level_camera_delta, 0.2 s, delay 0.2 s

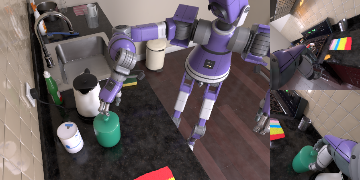R -97 669 496, -4 100 0, -63 -3 -77, 50, tips 15 14 125, 23 79 125, 6 79 125, -10 40 66. L 452 614 384, -6 99 -13, 38 14 92, 42, tips 15 -19 124, 23 -76 125, 7 -75 126, -10 -40 66. Camera 888, 0 74 67, 100 0 0

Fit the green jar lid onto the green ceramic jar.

R537470546500500500501t500500500m500500500r500500500 L500500500500500500499t500500500i500500501m500500500r500500500
